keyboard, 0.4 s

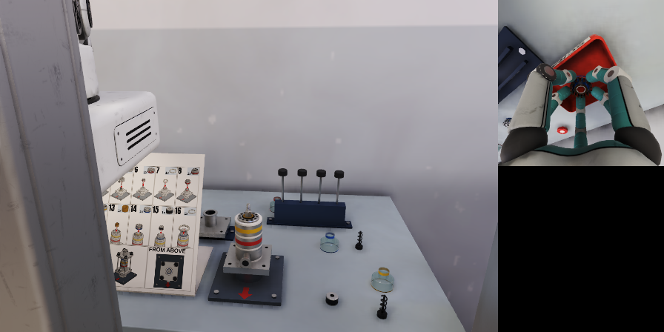R -445 476 1052, 0 100 0, 12 0 99, 37, tips 0 -26 145, 25 -6 146, 15 22 146, -17 21 146, -25 -8 146. Base. Camera 520, 0 34 94, 100 1 0

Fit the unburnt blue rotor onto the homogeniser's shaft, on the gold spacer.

> d21 r36 s2 q1 z11 thumb 0 -3 1 index 4 -2 0 middle 2 3 0 ring -1 2 0 little -4 -2 0
